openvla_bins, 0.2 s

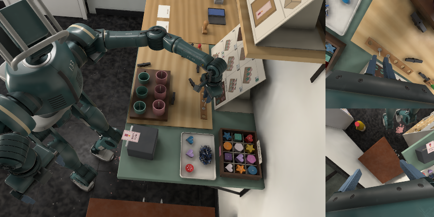R -328 202 704, -4 54 84, 48 -73 49, 110. L 203 -47 1150, -4 54 84, -36 -79 49, 19. Base. Camera 1031, 4 -54 -84

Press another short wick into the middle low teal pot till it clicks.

128 128 128 128 128 128 255 128 128 129 128 128 128 45 128 128 128
